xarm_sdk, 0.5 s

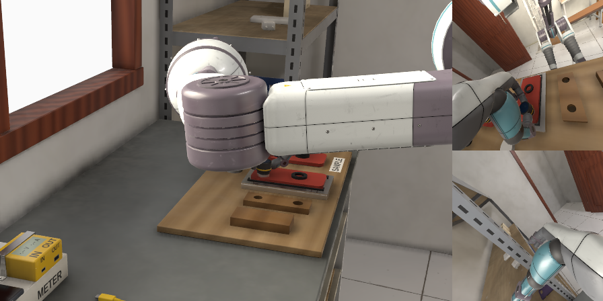R 467 -582 415, 65 -65 -39, -73 -67 -10, 119, tips 21 -14 152, 30 130 154, 6 130 155. L 526 -184 51, 0 -1 -100, 95 32 0, 14, tips 24 -34 133, 26 -80 135, 9 -56 79. Camera 485 1124 535, 9 -94 -32, -99 -11 4
right.set_servo_cartesian([466.5, -582.2, 414.7, -166.3, -66.2, -60.0])
right.set_gripper_position(850)
right.move_thumb(21.4, -13.6, 151.9)
right.move_index(29.9, 129.6, 153.6)
right.move_middle(5.8, 130.3, 154.5)
left.set_servo_cartesian([526.4, -183.8, 51.1, -179.9, 0.7, 108.9])
left.set_gripper_position(97)
left.move_thumb(24.0, -34.3, 132.9)
left.move_index(26.1, -80.4, 134.7)
left.move_middle(8.8, -56.2, 78.9)

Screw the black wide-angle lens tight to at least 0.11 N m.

right.set_servo_cartesian([466.7, -582.0, 414.8, -166.2, -66.2, -59.9])
right.move_thumb(21.2, -13.5, 151.9)
right.move_middle(5.7, 130.2, 154.5)
left.set_servo_cartesian([524.1, -182.8, 48.0, -180.4, -0.2, 64.4])
left.set_gripper_position(0)
left.move_thumb(25.4, -44.3, 129.6)
left.move_index(28.0, -69.1, 130.5)
left.move_middle(8.8, -56.3, 78.9)
